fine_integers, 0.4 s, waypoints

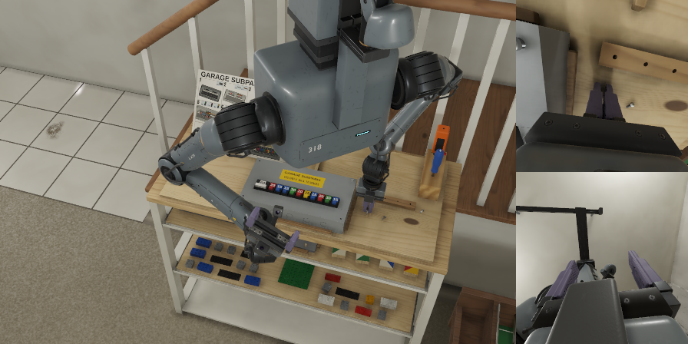R 240 -246 580, 38 0 92, 73 61 -31, 94. L -109 263 26, 0 0 -100, 63 77 0, 8. Base. Camera 1008 -571 1625, -65 24 -72, 38 92 -3
23995,-24628,58038,-1827,3646,-8956,9400,-10892,26313,2616,10543,29592,-12,792,0,0,0

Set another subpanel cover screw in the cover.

23992,-24607,58041,-1825,3647,-8956,9400,-10888,25127,9879,8006,30506,-2405,506,-6,-6,0
